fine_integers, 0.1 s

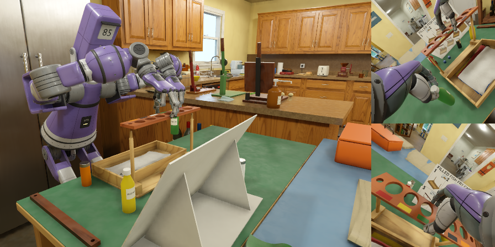R 616 -27 241, 4 -1 -100, 100 0 4, 58, tips 15 10 125, 23 83 125, 6 84 125, -10 42 56. L 465 197 210, -1 0 -100, -97 26 1, 12, tips 14 -34 125, 24 -61 126, 7 -61 126, -10 -43 56. Base. Camera 1182 -631 424, -60 76 -26, 78 62 1
61607,-2671,24105,21939,21944,339,5798,1492,1046,12462,2321,8332,12522,626,8355,12507,-994,4201,5585,46519,19687,20951,19138,-24881,-96,1209,1445,-3352,12454,2439,-6068,12554,676,-6055,12551,-989,-4328,5559,0,0,0

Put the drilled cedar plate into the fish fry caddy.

61607,-2671,23605,21935,21948,333,4313,1696,4468,11750,2226,6837,12346,546,6767,12184,-992,4204,5577,46507,19682,21006,19139,-24881,-94,23,1670,-5527,11668,2170,-4796,12110,653,-5190,12190,-986,-4284,5598,5,0,0
